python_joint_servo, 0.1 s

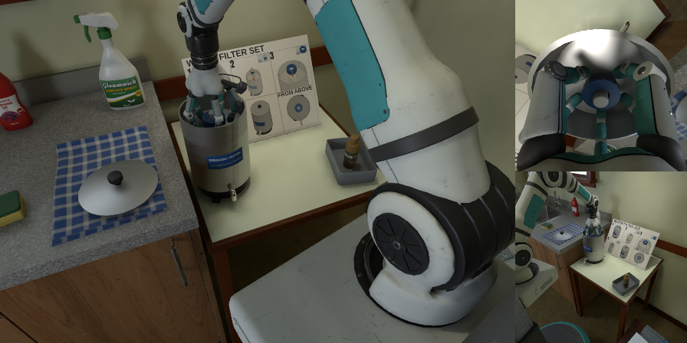R joints 2 39 89 0 52 -61, 658 -15 224, 0 0 -100, 51 86 0, 66, tips 0 -41 147, 39 -12 146, 24 33 146, -24 33 147, -39 -12 146. Torso joints 715. Base. Camera -35 282 741, 62 -38 -69, -55 -84 -4
arm.servo_j([0.027, 0.678, 1.549, 0.000, 0.912, -1.062])
arm.gripper.move(0.066)
arm.move_thumb(0.000, -0.041, 0.147)
arm.move_index(0.039, -0.012, 0.146)
arm.move_middle(0.024, 0.033, 0.146)
arm.move_ring(-0.024, 0.033, 0.147)
arm.move_little(-0.039, -0.012, 0.146)
torso.move(0.715)
base.move(0.000, 0.000, 0.000)

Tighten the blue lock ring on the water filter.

arm.servo_j([0.026, 0.678, 1.548, -0.001, 0.912, -1.523])
arm.move_thumb(0.000, -0.041, 0.146)
arm.move_index(0.040, -0.012, 0.146)
arm.move_middle(0.024, 0.034, 0.146)
arm.move_ring(-0.025, 0.034, 0.146)
